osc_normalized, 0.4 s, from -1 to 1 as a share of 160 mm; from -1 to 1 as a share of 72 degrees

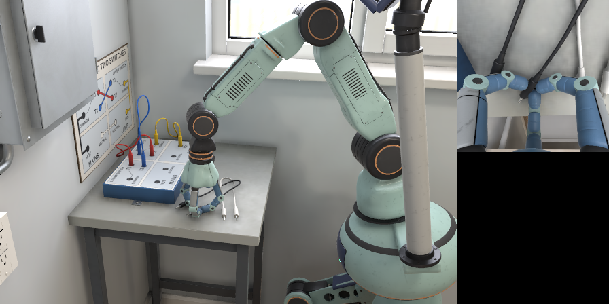R 413 137 799, 3 5 -100, -82 57 0, 10, tips 0 -16 131, 9 8 130, -9 8 130. Base. Camera 167 1156 1465, 15 -89 -43, -99 -17 1

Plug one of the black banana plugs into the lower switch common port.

[-0.002, 0.006, -0.014, 0.000, 0.000, 0.000, 0.71, 0.000, -0.003, 0.002, 0.005, 0.000, 0.002, 0.013, -0.020, 0.005, 0.000, 0.000, 0.000]
